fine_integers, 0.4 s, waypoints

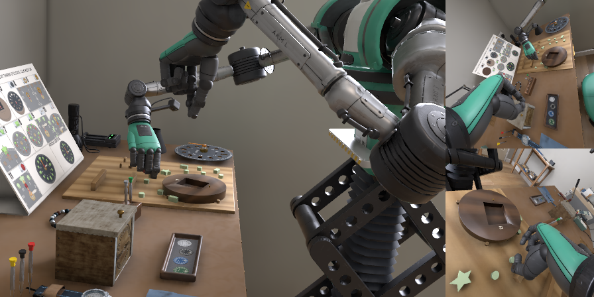R 504 -133 811, -2 0 -100, -38 92 1, 12, tips 17 28 107, 17 66 108, 6 44 71, -10 40 63, -21 40 58. L 402 233 1062, 0 0 -100, -57 82 0, 0, tips 14 -41 123, 18 -52 126, 6 -44 68, -10 -42 60, -21 -40 54. Base. Camera 386 1011 1206, -5 -97 -26, -99 3 10
50383,-13266,81116,6114,-30600,-19,1218,1723,2781,10671,1736,6573,10788,628,4426,7059,-960,4037,6303,-2126,3960,5753,40214,23334,106190,9348,-29946,-7,0,1400,-4066,12263,1783,-5160,12572,630,-4367,6829,-1007,-4173,6028,-2112,-4021,5444,0,0,0

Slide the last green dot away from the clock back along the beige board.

47248,-8225,79890,5858,-29203,355,1178,1720,2790,10670,1723,6574,10782,629,4358,7429,-961,4044,6591,-2117,3859,5929,40210,23378,106177,9348,-29946,-1,0,1497,-4349,12171,1854,-4906,12545,633,-4367,6750,-1015,-4166,6024,-2106,-4000,5403,-3,-5,1
